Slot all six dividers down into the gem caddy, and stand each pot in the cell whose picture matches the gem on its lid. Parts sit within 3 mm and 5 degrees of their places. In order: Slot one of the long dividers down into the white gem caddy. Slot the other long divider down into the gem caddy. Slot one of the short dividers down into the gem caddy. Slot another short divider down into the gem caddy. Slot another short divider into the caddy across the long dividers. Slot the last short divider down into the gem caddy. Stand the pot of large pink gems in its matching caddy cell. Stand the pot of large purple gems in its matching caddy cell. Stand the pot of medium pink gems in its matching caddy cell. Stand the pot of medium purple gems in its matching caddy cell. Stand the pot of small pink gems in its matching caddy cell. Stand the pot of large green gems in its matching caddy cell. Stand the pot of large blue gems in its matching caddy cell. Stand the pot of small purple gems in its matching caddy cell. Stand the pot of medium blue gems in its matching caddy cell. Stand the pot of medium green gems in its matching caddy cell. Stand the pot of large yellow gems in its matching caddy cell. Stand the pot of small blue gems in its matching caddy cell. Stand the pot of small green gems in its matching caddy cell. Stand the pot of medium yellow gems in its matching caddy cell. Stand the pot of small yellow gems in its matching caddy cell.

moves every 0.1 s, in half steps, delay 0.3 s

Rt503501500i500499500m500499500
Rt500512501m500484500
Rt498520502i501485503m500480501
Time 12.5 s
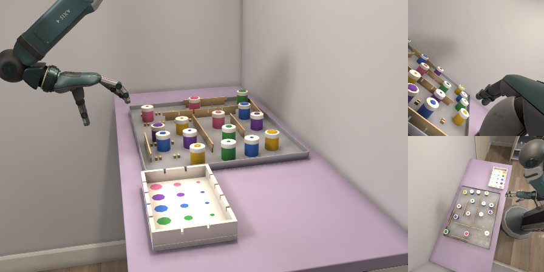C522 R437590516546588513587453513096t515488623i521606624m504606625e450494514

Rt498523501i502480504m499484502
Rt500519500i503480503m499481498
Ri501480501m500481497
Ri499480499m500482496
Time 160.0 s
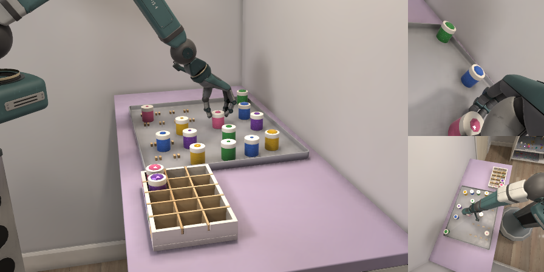C522 R509616583500600500592500538035t515521624i521570625m504571625e433494547

R473468403500516500500
R473476392500518500500t501510498i500494499
R471480386500520500500t501512498i500493499m500495499
R470480385499522502500t501513498
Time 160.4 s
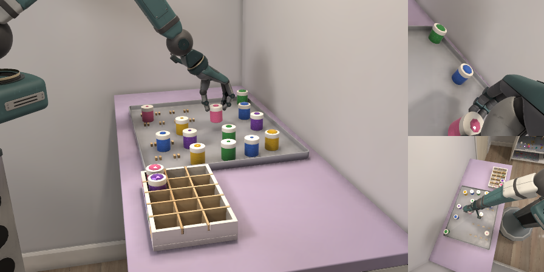C522 R506607573500600500594500533034t515521624i521569625m504570625e427485541

R470480385499522502500t501513497
R472480384499522502500
R473480383500524500500i499492498m501494498
R472480382500524500500
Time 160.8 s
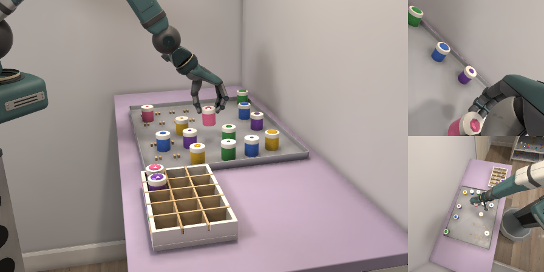C522 R500603551500600501598500519033t515522624i521569625m504571626e422478531

R470480381499524502500
R472480382499526502500
R472480382500526500500
R471480383498526499500
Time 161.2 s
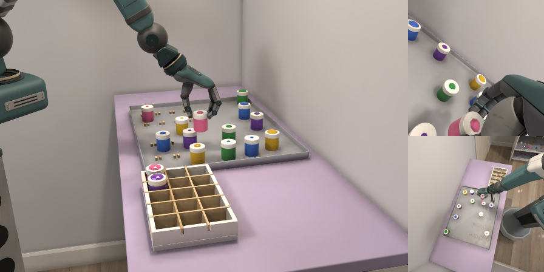C522 R494599529500600501600500502033t515521624i521569625m504570625e415473521

R470480381497526501500
R470482381499528502500
R472490384499528502500
R473502396500524500500
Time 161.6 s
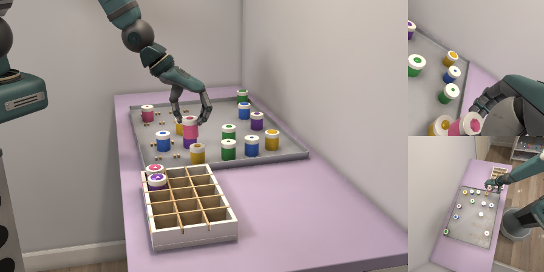C522 R489595506501600501599499484033t515521624i521569625m504570625e409469514

R481522428497516501500
R490534460
R498528483
R499512493500502500500t501508499i500495499m500496499
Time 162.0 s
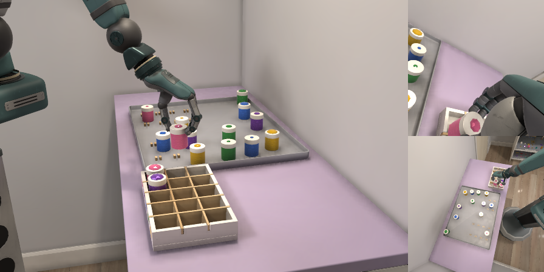C522 R483594486500600501594500466033t515521624i521569625m504570625e408470507

hold
R499498497
hold
hold
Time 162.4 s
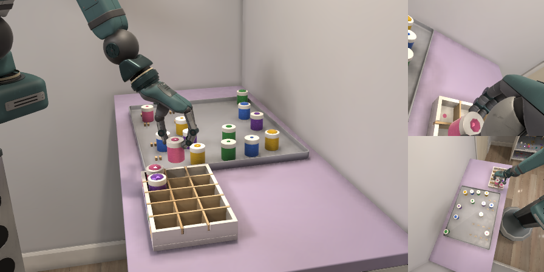C522 R483599483500600500593500465034t516521624i521569625m504570625e410471506

hold
hold
R501500498
hold
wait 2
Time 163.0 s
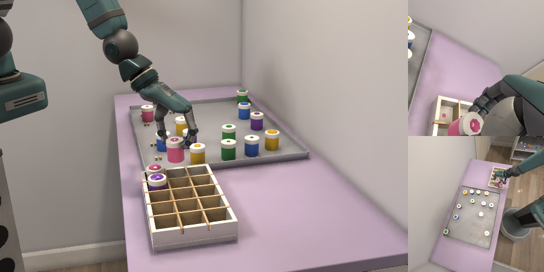C522 R483598482500600500593500464034t516521624i521569625m504570625e410471506

R499516502
R499534502
R502548501
R502548501
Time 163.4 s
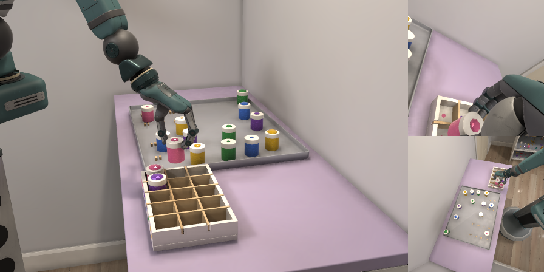C522 R483599482500600500593500464034t516521624i521569625m504570625e411472505

R500548500
R498542499
R498534499
R500524500
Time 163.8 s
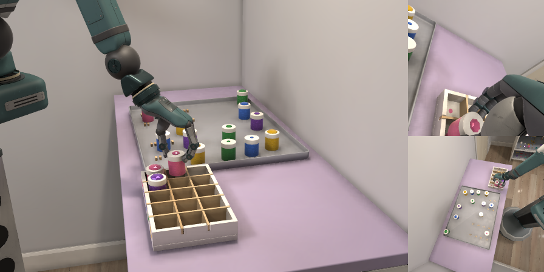C522 R483609482500600500593500464034t516521624i521569625m504570625e418477503

hold
hold
Rt500510498
hold
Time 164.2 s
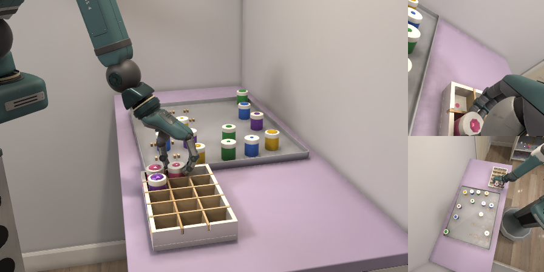C522 R483614482500600500593500464034t516521624i521569625m504570625e422481501

R500502500t500507499i500497499m500497499
Rt500502500i500499500m500499500
R500504500t500498500i500501500m500501500
R500502500t500496500i500503500m500503500
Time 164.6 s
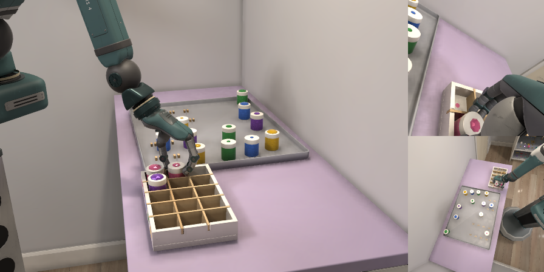C522 R483614482500600500593500464034t516521624i521569625m504570625e422481501

R499494502t500495500i500505500m500505500
R501470503t500487500i500515500m500514500
R506452510500496500500t500490500i500513500m500512500
R523458540500488500500t500494500i500509500
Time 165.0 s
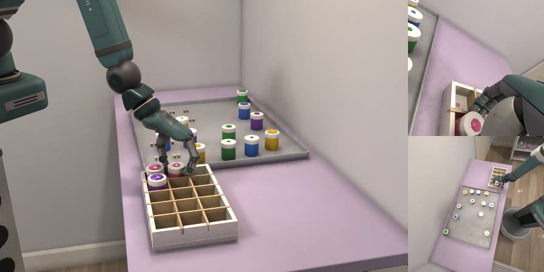C522 R483614482500600500593500464040t516518624i521572625m504573626e422480501

R544480574500480500500
R559496596500476500500
R560500602500474500500
R559500604500474500500
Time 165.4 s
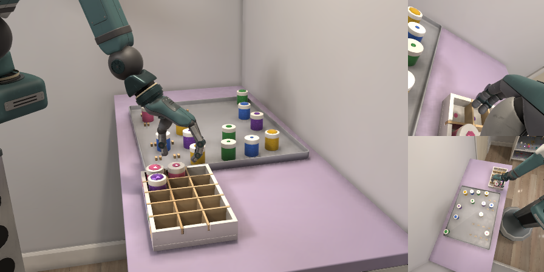C522 R487607490500600500596500472062t515508624i521585625m504585626e419477506

R560500606501476498500
R562502607501478498500
R560502606501478498500
R558502605500478500500
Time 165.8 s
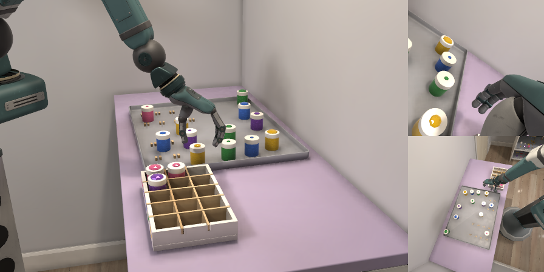C522 R499607510500600500599500489062t515508624i521585626m504585626e424479515

R560500606500480500500
R560500606503482499500
R558502605501482498500
R558502603501482498500
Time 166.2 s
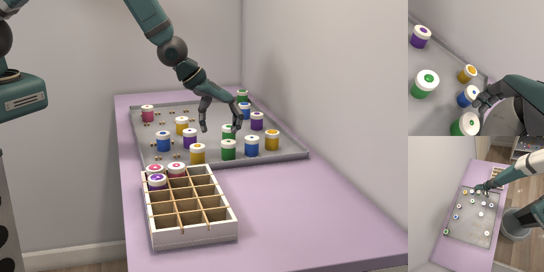C522 R511607530500600499600500504062t515508624i521585626m504585626e430484523

R559500604501484498500
R559500604501484498500
R559500604500484500500
R557500600500486500500
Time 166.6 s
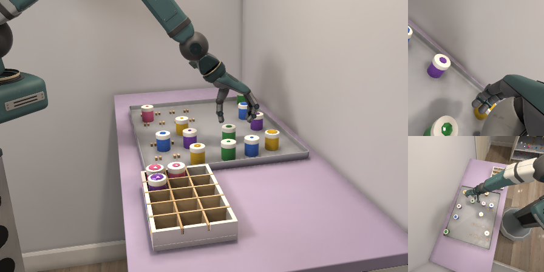C522 R524608551500600500599500517062t515508624i521585626m504585626e435492532

R554502593501488498500
R542502573501492498500
R528500552501494498500
R514498528
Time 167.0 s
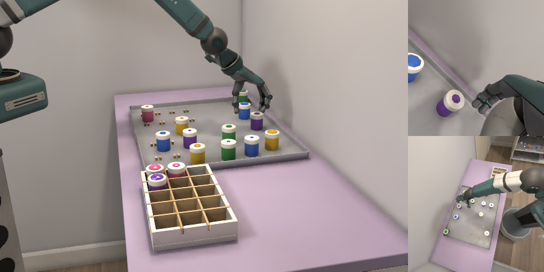C522 R535608571499600500596501527062t515508624i521585626m504585626e441502541

hold
hold
hold
R502512501t500505500i500495500m500495500
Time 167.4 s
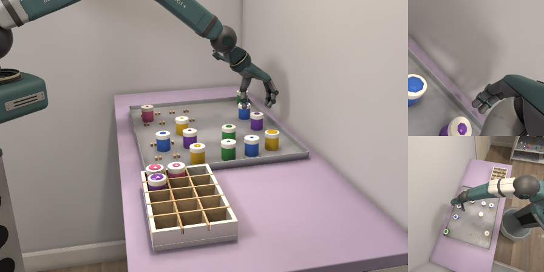C522 R539608578500600500596500530062t515508624i521585626m504585626e442507544

R502526501
R502536501t500505500m500495500
R500534500t500504500i500495500m500495500
R499526502t500504500i500495500m500494500
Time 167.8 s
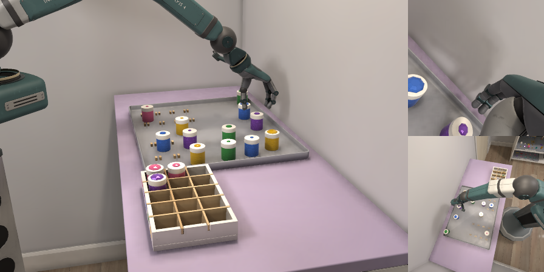C522 R539610578500600500596500529055t516512624i521581626m504582626e443509544

R499518502t499504500i500495500m500494500
R500508500t499504500i500495500m500494500
Rt500504500i500494500m500494500
Rt500504500i500494500m500494500
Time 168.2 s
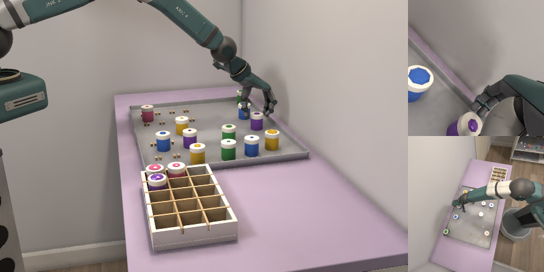C522 R539616578500600500596500529045t515516624i521576626m504575626e444512545

R500502500t500504500i500494500m500494500
Rt500499500i500494500m500500499
Rt500503499i500498499m500498499
Rt501509499i500496499m500497499
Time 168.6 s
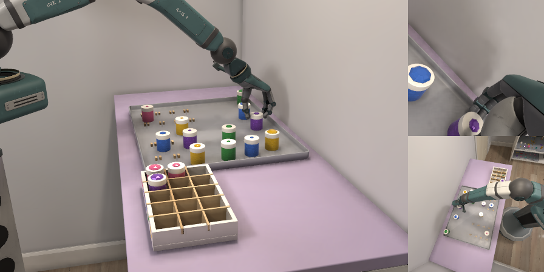C522 R539616578500600500596500529036t515519625i521570626m504570626e444512545

Rt501514498i500494498m500495499
Rt501510499i500495499m500496499
Ri500494499
hold
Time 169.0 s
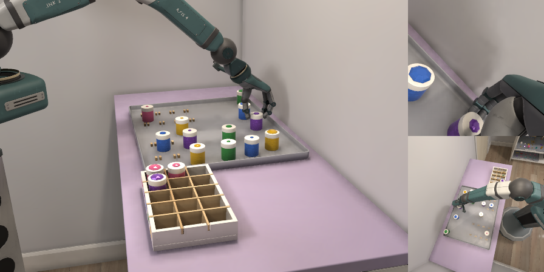C522 R539616578500600500596500529034t515520624i521569625m504570626e444512545

R499502502
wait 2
Rt500511498i499494498m500495499
Rt501512498i499493498
R500490500t501513497i499492498
R498472499
R495450488t501511498i500493498
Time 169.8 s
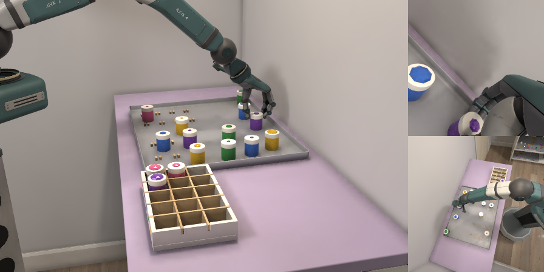C522 R539616578500600500596500529034t515520624i521568625m504569626e444512545

R485434469500504500500t500509499i500494499
R474440444500508500500
R460460423500510500500t500510498
R453480408500512500500t501512497i499494498
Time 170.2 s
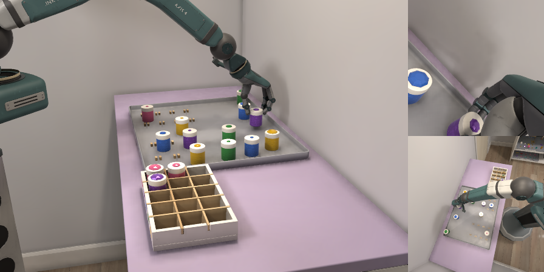C522 R539610577500600500596500529033t515520624i521568625m504569626e442505543

R450488400499514502500t501510498m501496498
R450492397499516502500t501511498
R451492398499516502500t500513498i500493498m500495498
R451492398499518502500i500492499
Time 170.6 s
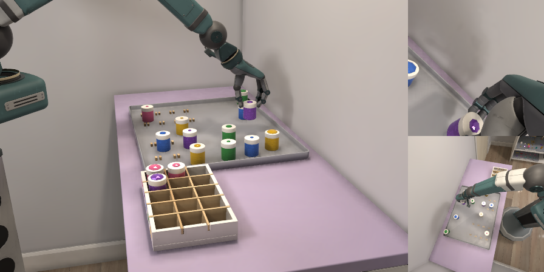C522 R530602561501600500598499521034t515520624i521568625m504569626e435493535

R451492398499518502500
R450492397500518500500
R450490397500518500500
R450490397499520502500
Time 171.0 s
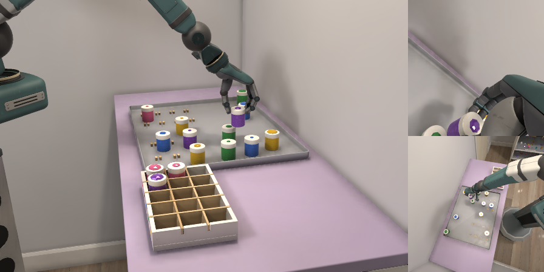C522 R520601541500600500600500510033t515520624i521568625m504569625e430484526

R450492395499520502500
R450492395499522502500
R450492395499522502500
R450490395499522502500
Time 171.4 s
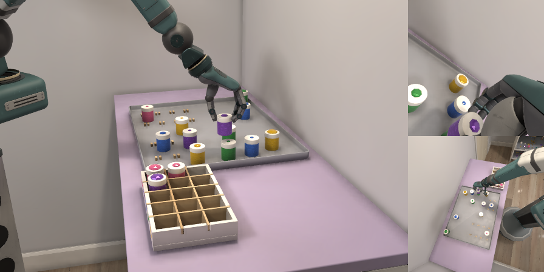C522 R510599520500600500600500496033t515520624i521568626m504569625e423479518

R450490395500522500500
R450490395500524500500
R449492394500524500500
R448492396499524502500
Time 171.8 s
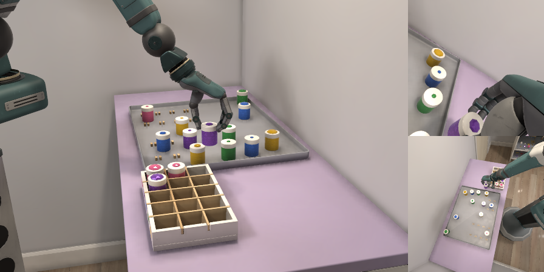C522 R500597500500600500598500481033t515520624i521568626m504569625e417475511

R450492400499524502500
R461502417499518502500
R474518444498512499500
R487522470498506499500
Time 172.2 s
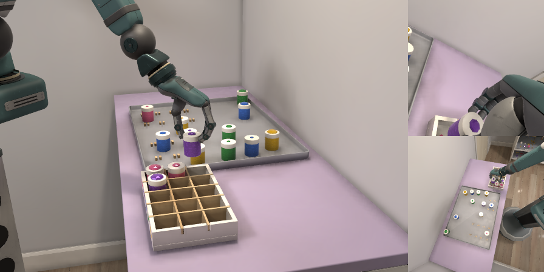C522 R490595480500600501593500464033t515520624i521568626m504569625e411472504

R493514487t501509498i500495498m501497499
hold
hold
hold
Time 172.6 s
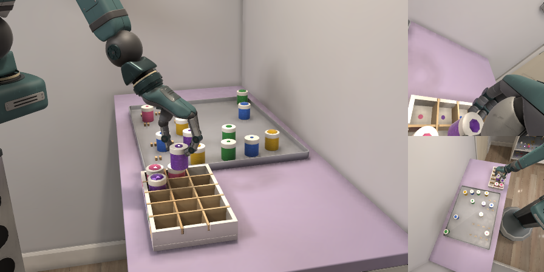C522 R485598470500600500590500457033t515520624i521568626m504569625e412474501

R501516498
R501534498
R500548500
R500548500
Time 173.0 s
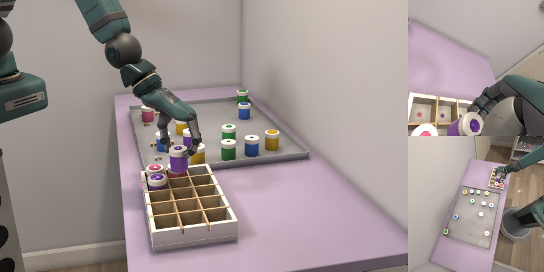C522 R485599470500600500590500457034t515520624i521568625m504569625e413474500

R500546500
R500542500
R500534500
R497524501
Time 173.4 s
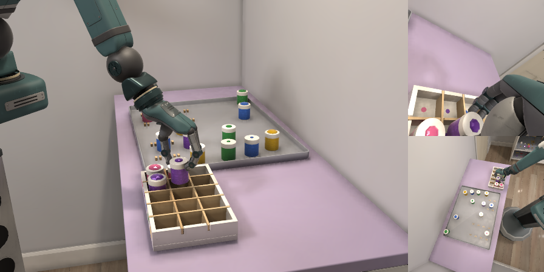C522 R485608470500600500590500457034t515520624i521568625m504569625e419480497

R498512499
hold
R500502500
Rt501511499i499493499m500496499
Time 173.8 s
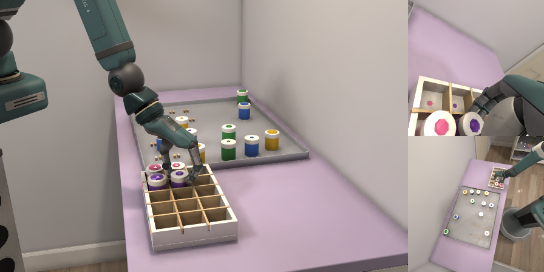C522 R485614470500600500590500457034t515520624i521568625m504569625e422483496

Rt501509499i499495499
R500504500t500503500i500498500m500499500
Rt500499500i500501500m500501500
R500502500t500497500i500503500m500504500
R500496500t500495500i500505500m500506500
R499472502t500487500i500516500m500515500
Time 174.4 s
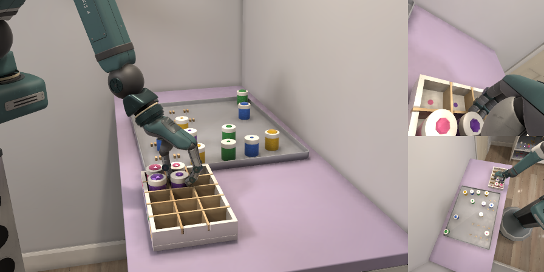C522 R485615470500600500590500457035t515519624i521569625m504570625e422483496

R497452510t500490500i500514500
R488458542500492500500t500495500m500508500
R480476578499484502500
R476492601501480503500
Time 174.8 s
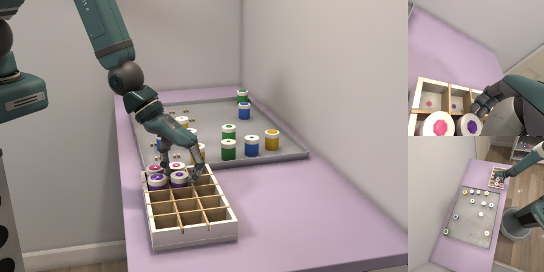C522 R485610470501600500590499457059t515509624i521582625m504583625e419480497

R474496609502478501500
R473498611500478500500
R475498612500476500500
R474498614502474501500
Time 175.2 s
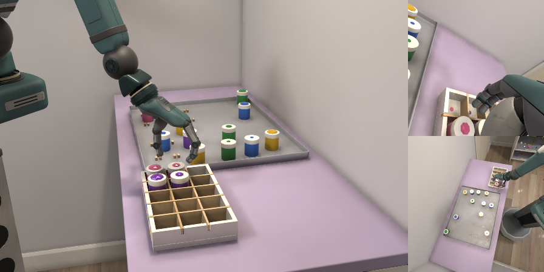C522 R480607488500600500595500469061t515509624i521585625m504585625e416475506

R474498614502474501500
R474498614502472501500
R476498615500470500500
R473498615502470501500
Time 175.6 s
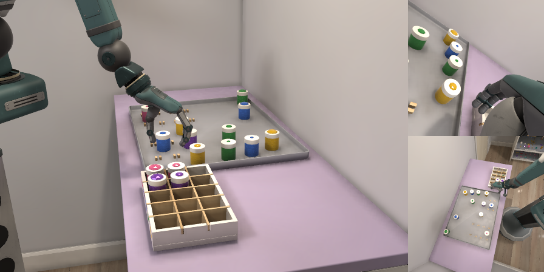C522 R475606510500600500599500486061t515509624i521585625m504585625e413472515

R472500617502470501500
R472498617503470499500
R472498617503468499500
R473498615502468501500
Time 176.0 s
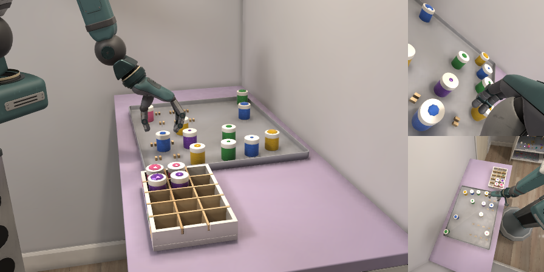C522 R469606531500600499600500507061t515509624i521585625m504585625e411470524

R472498617502468501500
R472498617502468501500
R472498617502468501500
R470498616502468501500
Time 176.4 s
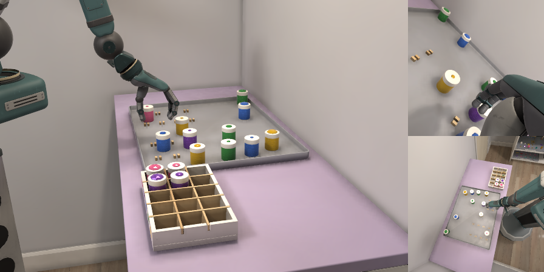C522 R463605553500600499596500529061t515509624i521585625m504585625e408470533

R470498616502470501500
R470498616503470499500
R469498615503472499500
R470498613502474501500
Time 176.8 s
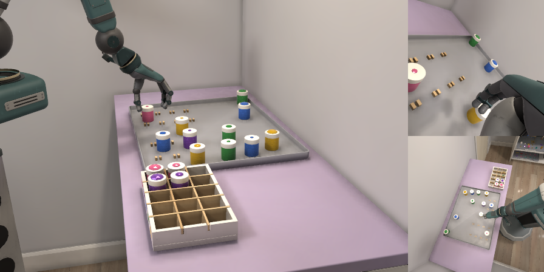C522 R458605575500600499587501549061t515509624i521585625m504585625e406470542

R473502604502476501500
R479514575502484501500
R487524545502492501500
R493518521502496501500
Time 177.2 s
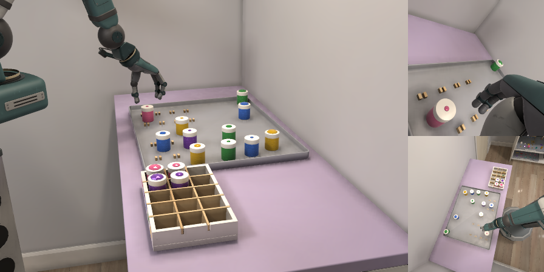C522 R453605596500600499576500565061t515509624i521585625m504585625e404472551

R497508510
hold
hold
R500514500t500506500i500495500m500495500
